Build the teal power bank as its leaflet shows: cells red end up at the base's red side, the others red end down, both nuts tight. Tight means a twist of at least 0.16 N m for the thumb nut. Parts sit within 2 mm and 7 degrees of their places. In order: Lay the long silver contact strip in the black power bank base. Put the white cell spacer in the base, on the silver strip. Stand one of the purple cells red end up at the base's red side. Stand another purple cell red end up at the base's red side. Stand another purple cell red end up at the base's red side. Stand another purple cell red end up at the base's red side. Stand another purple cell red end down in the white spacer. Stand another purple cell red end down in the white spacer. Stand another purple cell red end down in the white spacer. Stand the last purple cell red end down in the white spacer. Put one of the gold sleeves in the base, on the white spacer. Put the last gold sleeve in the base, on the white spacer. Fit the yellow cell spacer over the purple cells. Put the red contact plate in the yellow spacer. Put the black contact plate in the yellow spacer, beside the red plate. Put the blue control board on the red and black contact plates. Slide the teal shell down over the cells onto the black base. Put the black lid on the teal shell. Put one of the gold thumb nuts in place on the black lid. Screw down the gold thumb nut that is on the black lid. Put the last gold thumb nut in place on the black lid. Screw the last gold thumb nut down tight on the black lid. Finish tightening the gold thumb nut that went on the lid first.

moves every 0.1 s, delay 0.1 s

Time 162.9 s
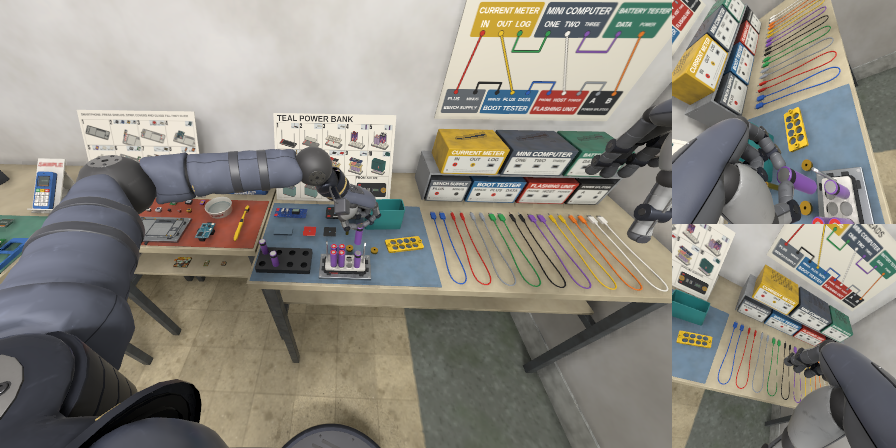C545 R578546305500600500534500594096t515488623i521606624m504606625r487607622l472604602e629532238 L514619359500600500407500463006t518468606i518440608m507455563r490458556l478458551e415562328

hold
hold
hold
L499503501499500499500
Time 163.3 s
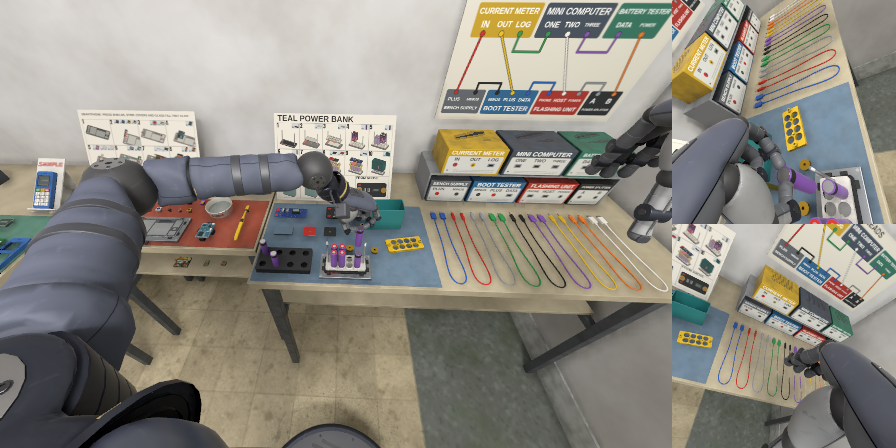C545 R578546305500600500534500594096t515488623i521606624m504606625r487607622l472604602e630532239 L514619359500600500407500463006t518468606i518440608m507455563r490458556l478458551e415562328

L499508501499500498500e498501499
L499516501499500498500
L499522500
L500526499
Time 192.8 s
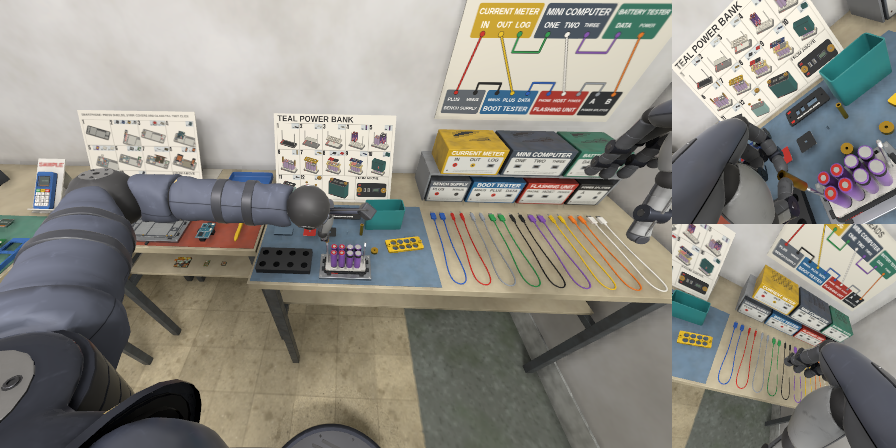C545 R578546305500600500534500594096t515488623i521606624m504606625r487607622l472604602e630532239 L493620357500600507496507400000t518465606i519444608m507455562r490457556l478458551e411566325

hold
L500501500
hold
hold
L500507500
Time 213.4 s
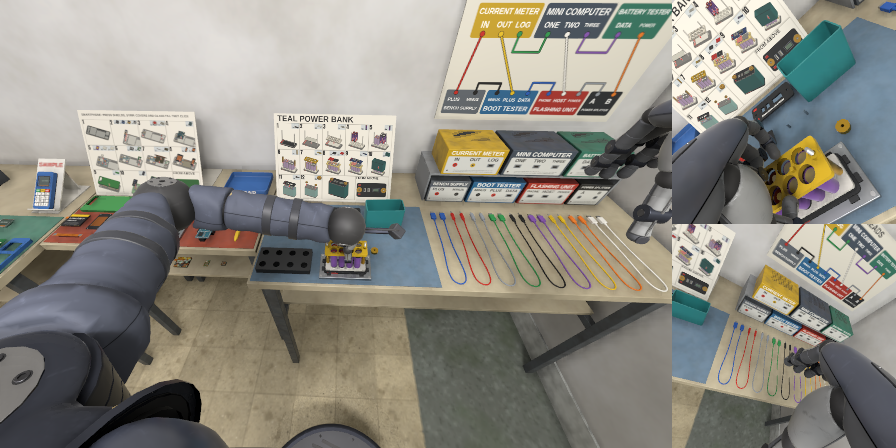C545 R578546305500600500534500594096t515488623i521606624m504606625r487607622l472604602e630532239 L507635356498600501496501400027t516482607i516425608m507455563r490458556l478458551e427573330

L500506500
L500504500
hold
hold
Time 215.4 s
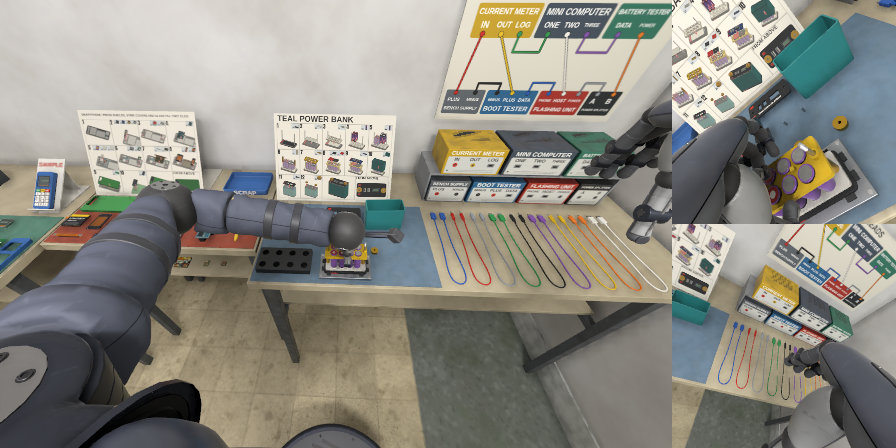C545 R578546305500600500534500594096t515488623i521606624m504606625r487607622l472604602e630532239 L507636356498600501496501400032t515486608i516420609m507457574r490460566l478461559e427574330

L495477505t500497500i500503500m500500499r500500499e495484502
L490475511500500501500t501498499i501502499m499500500r500501500
L481482522500500502500t500497500i500503500r500500499
L473492531499500503500t501495499i501505499m500500497r500500497l501500498
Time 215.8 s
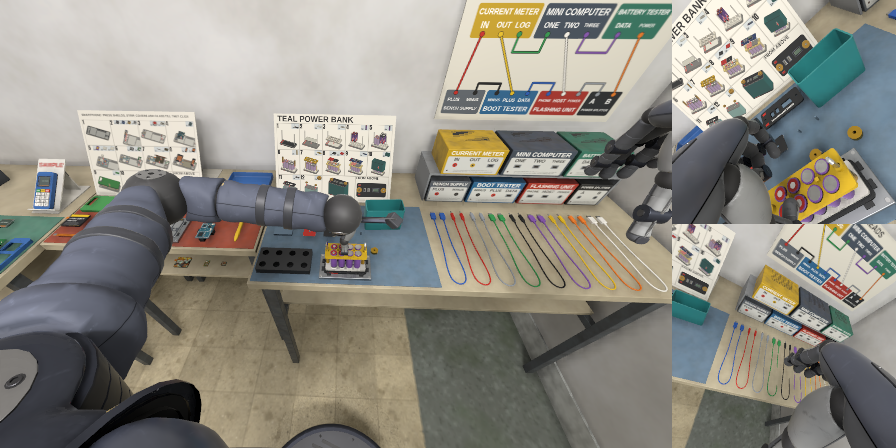C545 R578546305500600500534500594096t515488623i521606624m504606625r487607622l472604602e630532239 L504627360497600501496501400029t516484607i516423608m506457574r490460566l478461559e425569330

L469501536499500503500t501491498i501508497
L468506537500500503500t500502499i500498499m500500501r500500501l500500501
L468512536501500503500t500504500m500500503l500500502e487499495
L470517535501500503500e490500496
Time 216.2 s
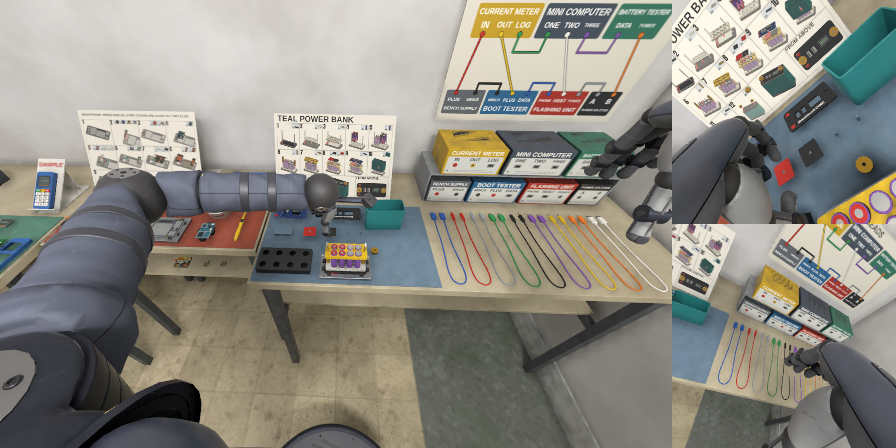C545 R578546305500600500534500594096t515488623i521606624m504606625r487607622l472604602e630532238 L491628375492600500496500400023t516480606i517426607m506457573r490460564l479461559e417567328

L472522533500500503500e495505497
L474528529500499502500e497508497
L481533521
L488534513501500501500
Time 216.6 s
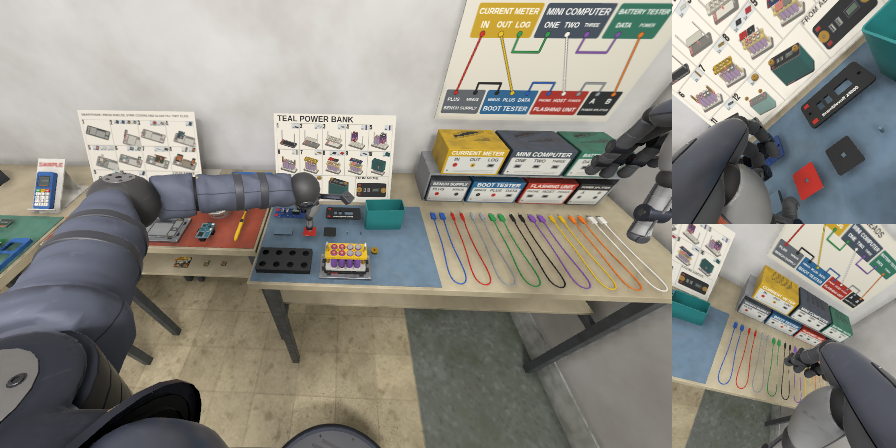C545 R578546305500600500534500594096t515488623i521606624m504606625r487607622l472604602e630532239 L479639388489599500497499400029t516483607i516423607m506456574r490460566l479461560e415568326

L495526506
L498516502
L500508500
L500503500
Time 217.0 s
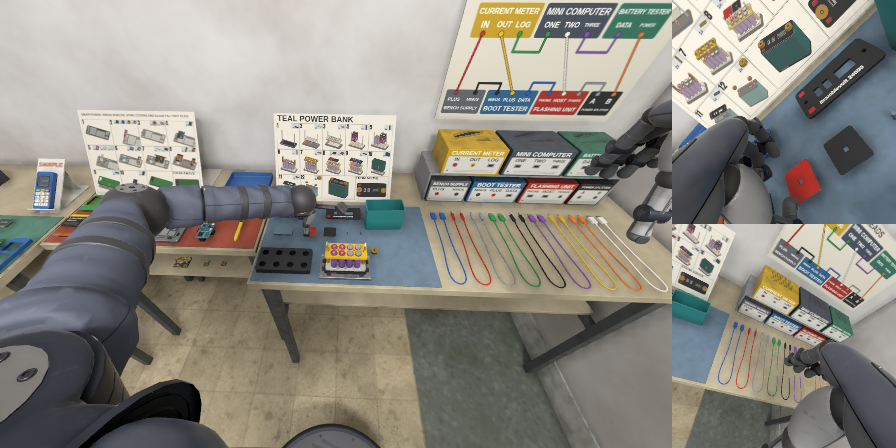C545 R578546305500600500534500594096t515488623i521606624m504606625r487607622l472604602e630532238 L477649391488599500496500400029t516483607i516423607m506456574r490460566l479461560e416573326

L500500500
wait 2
L500504500
L500509500
L500512500
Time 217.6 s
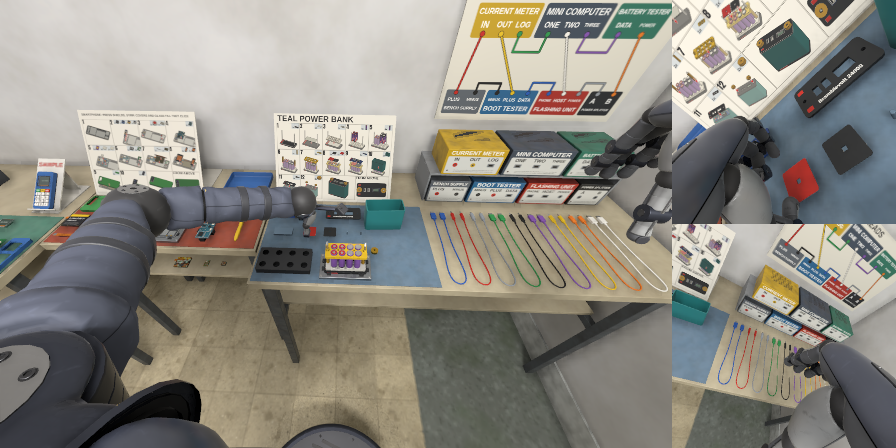C545 R578546305500600500534500594096t515488623i521606624m504606625r487607622l472604602e630532239 L477650391488599501496500400029t516483607i516423607m506456574r490460566l479461560e417575326

L500512500
L500510499
L500507499
L500503500
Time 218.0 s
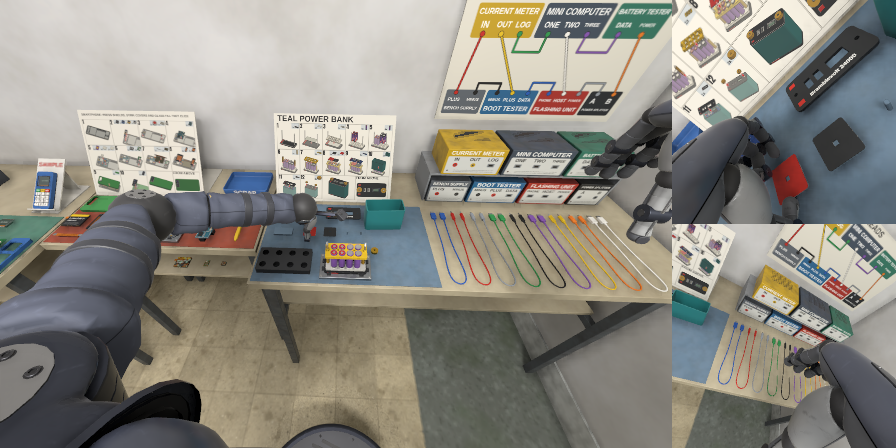C545 R578546305500600500534500594096t515488623i521606624m504606625r487607622l472604602e630532238 L477654391488599500496500400029t516483607i516423607m506456574r490460566l479461560e418576326

hold
hold
L500500500t500495499i500504500
Lt501494499i501505500
hold
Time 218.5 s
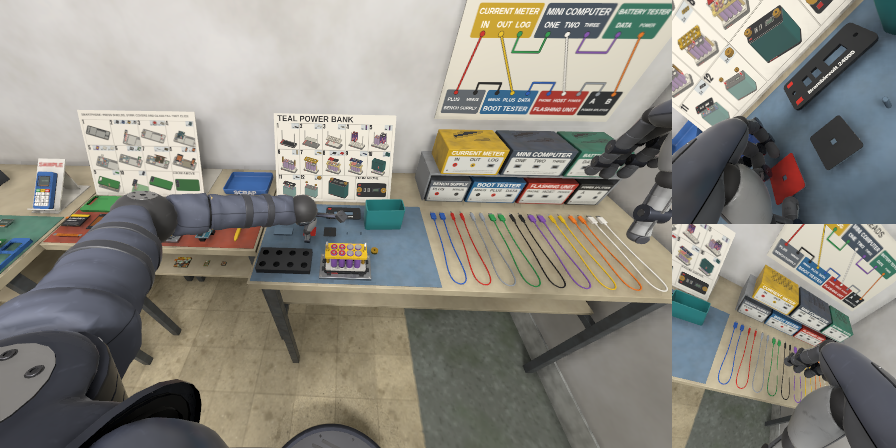C545 R578546305500600500534500594096t515488623i521606624m504606625r487607622l472604602e630532239 L477655391488599501496500400028t516482607i516423607m506456574r490460566l479461560e418577326

Li500505500
Li500505500
Lt499503501i500501500
Lt499499500i500503499m500500498r500500499l500500499
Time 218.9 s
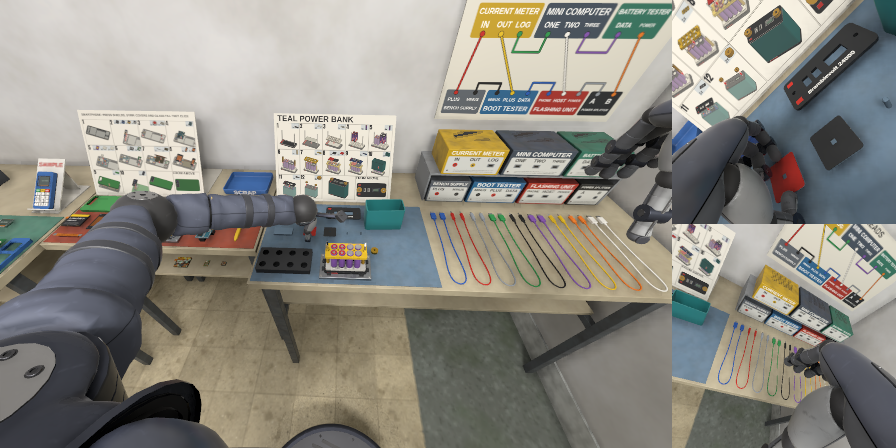C545 R578546305500600500534500594096t515488623i521606624m504606625r487607622l472604602e630532239 L477655391488599501496500400021t517478606i517428608m506456574r490460566l479461560e418577326

Lt500496499i501504498m500500497r500500497l500500497
Lt500493498i501507498m500500497l501500497
Lm500500497r500500497
Lm500500497r500500497l501499498
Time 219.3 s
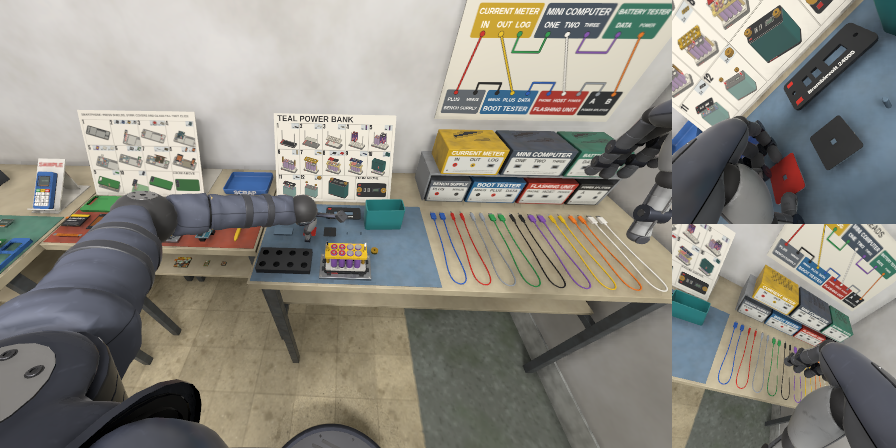C545 R578546305500600500534500594096t515488623i521606624m504606625r487607622l472604602e630532239 L477655391488599501496500400021t517479607i517429608m506456572r490460563l478460557e418577326

Lm500500497l501500498
Lm500500497r500500497l500500498
L500499500m500500497r500500497l500500498
L500491500
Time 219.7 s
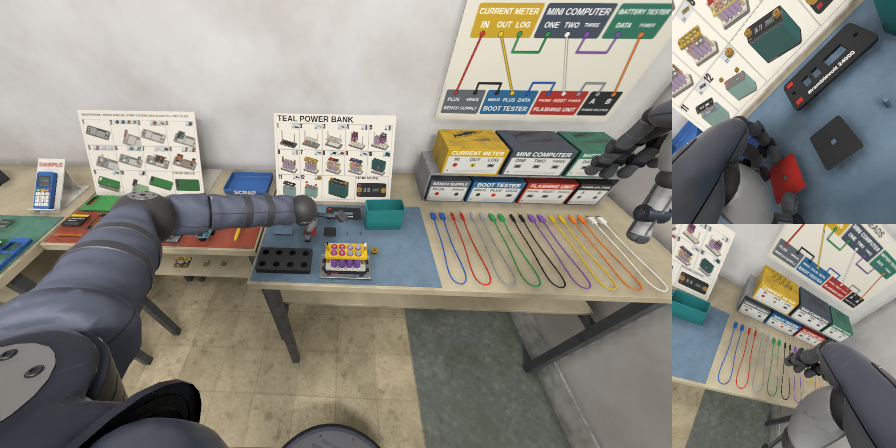C545 R578546305500600500534500594096t515488623i521606624m504606625r487607622l472604602e630532239 L477655391488599501496500400021t517479607i517429608m506456568r490460561l479460555e418577326

L501481498i501508497m500500497r500499497l500499498e496488502
L506470491
L512462482500500499500
L517459474m500499498r500499499l500499498
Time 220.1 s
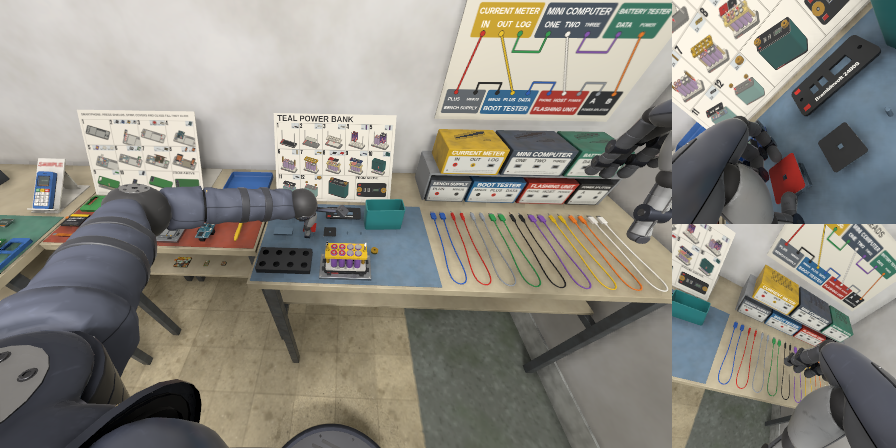C545 R578546305500600500534500594096t515488623i521606624m504606625r487607622l472604602e630532238 L478648389488599501496500400021t517479607i517429608m506456565r490459557l478459553e416573326

L519461470500500499500
L522464468499500499500e501486503
L523466467499500499500r499498499e506486505
L524469465499500498500
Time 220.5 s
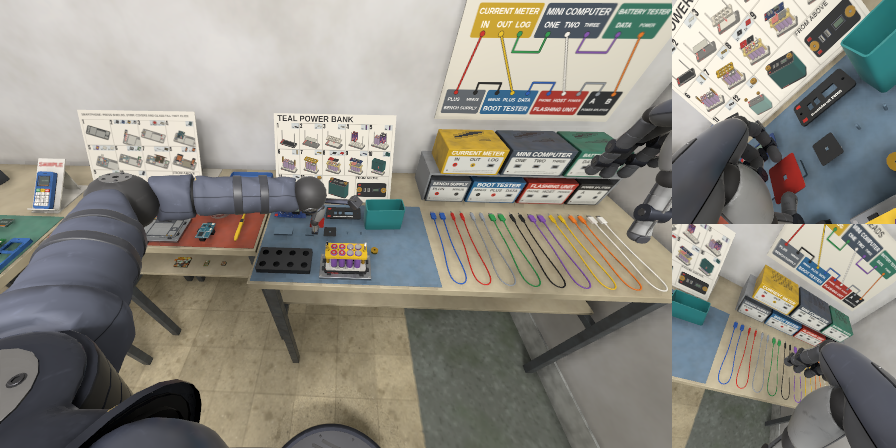C545 R578546305500600500534500594096t515488623i521606624m504606625r487607622l472604602e630532239 L486631377490599501497501400022t517479607i517429608m506455563r490458556l478458551e414567326

L525475463
L523488466
L519502472500500499500
L513520481
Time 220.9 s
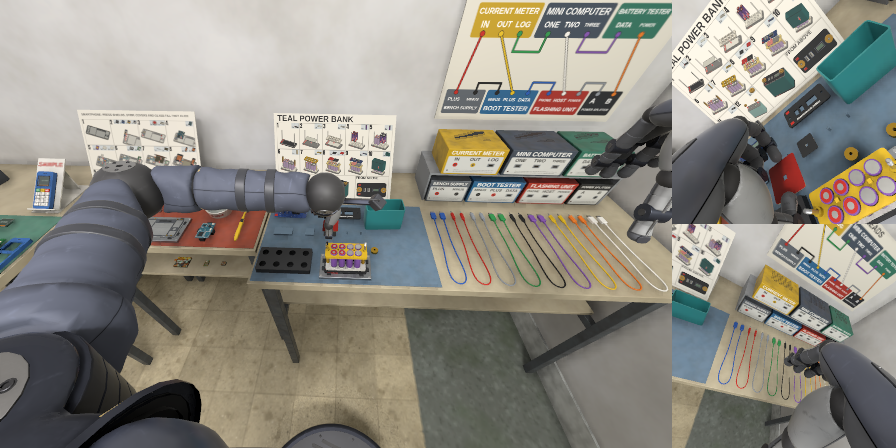C545 R578546305500600500534500594096t515488623i521606624m504606625r487607622l472604602e630532239 L496621363492600501497500400022t517479607i517429608m506455563r490457556l478458551e418564329

L508530489e509513501
L503528495
L501519498
L500509499
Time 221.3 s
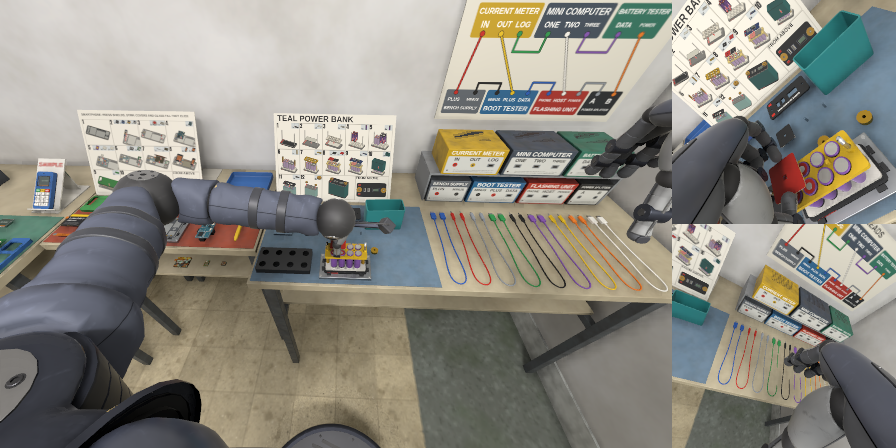C545 R578546305500600500534500594096t515488623i521606624m504606625r487607622l472604602e630532238 L500631357493600501497500400022t517479607i517429608m506455563r490457556l478458551e422570329

hold
hold
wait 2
L500502500500500501500
L500503500500499502500
